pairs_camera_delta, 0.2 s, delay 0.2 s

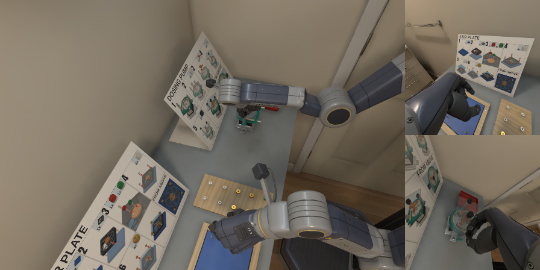R 162 -85 916, 9 58 81, 65 -65 39, 11, tips 14 33 124, 24 60 125, 7 59 125, -11 43 56, -22 42 51. L 52 214 605, -14 18 97, 88 -42 21, 15, tips 15 -26 124, 15 -68 125, 6 -43 74, -10 -40 66, -21 -39 59. Base. Camera 1635, -9 -59 -81

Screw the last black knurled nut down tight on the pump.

R: position x=-2 y=+1 z=-1 rotation rx=-1.6 ry=-7.7 rz=-10.4 grip=+4 thumb thumb_x=+0 thumb_y=-2 thumb_z=+0 index index_x=+0 index_y=+3 index_z=+0 middle middle_x=+1 middle_y=+2 middle_z=+0 ring ring_x=+0 ring_y=+0 ring_z=+0 little little_x=+0 little_y=+0 little_z=+0 | L: position x=+0 y=+0 z=+0 grip=-1 thumb thumb_x=+0 thumb_y=+0 thumb_z=+0 index index_x=+0 index_y=+1 index_z=+0 middle middle_x=+0 middle_y=+0 middle_z=+0 ring ring_x=+0 ring_y=+0 ring_z=+0 little little_x=+0 little_y=+0 little_z=+0 | base forward=+0 left=+0 turn_left=+0.0
